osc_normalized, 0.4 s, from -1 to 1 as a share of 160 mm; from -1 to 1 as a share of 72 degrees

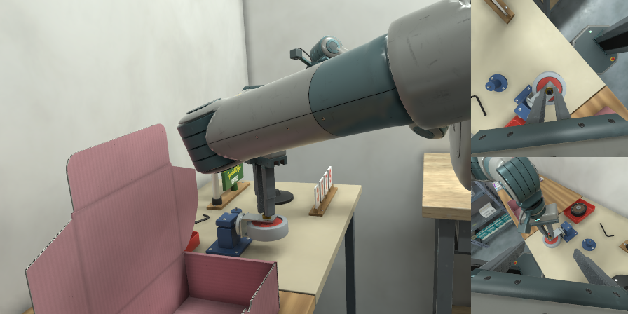R 472 -360 263, 21 64 -74, 70 -63 -34, 128. L 515 -230 110, 0 0 -100, -81 59 0, 19. Base. Camera 170 715 494, 39 -89 -24, -92 -38 -8

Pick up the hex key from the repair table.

[0.000, 0.000, 0.000, 0.000, 0.000, 0.000, -1.00, 0.001, 0.001, -0.001, 0.001, 0.001, 0.176, 0.70, 0.000, 0.000, 0.000]
